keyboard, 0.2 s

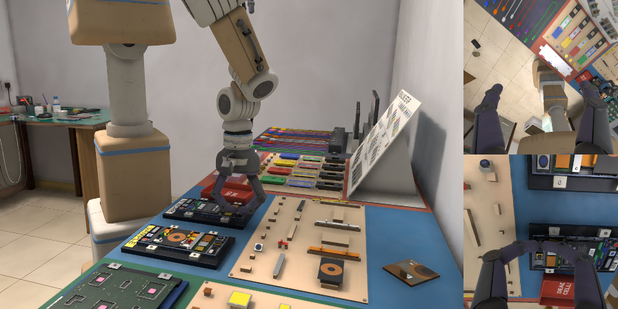R 12 323 723, 0 100 0, -95 0 32, 3, tips 0 -11 131, 0 9 131. L 29 -142 1275, 0 100 0, 42 0 -91, 126, tips 0 75 146, 0 -74 147. Base. Camera 1145, 0 26 97, 100 0 0

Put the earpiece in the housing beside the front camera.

R> f4 x3
